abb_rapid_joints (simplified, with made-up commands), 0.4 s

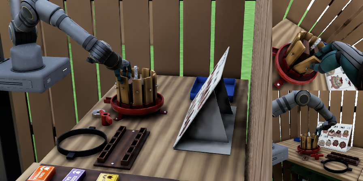R joints 47 54 30 77 30 67 -105, 524 -77 175, -2 29 -96, 42 87 26, 8, tips 13 26 104, 21 45 106, 5 47 105. Torso joints 576. Base. Camera 984 -1471 670, -27 90 -35, 96 27 -4
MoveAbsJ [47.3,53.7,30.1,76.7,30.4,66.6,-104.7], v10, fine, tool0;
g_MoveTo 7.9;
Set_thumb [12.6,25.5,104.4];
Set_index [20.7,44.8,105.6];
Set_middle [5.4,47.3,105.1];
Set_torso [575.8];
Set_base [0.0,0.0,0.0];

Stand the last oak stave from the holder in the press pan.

MoveAbsJ [43.5,48.4,28.1,82.5,28.4,58.7,-104.1], v60, fine, tool0;
g_MoveTo 0.0;
Set_thumb [14.3,33.8,102.3];
Set_index [19.1,39.0,103.5];
Set_middle [4.9,45.3,103.7];
Set_torso [577.0];
Set_base [0.0,0.1,0.0];
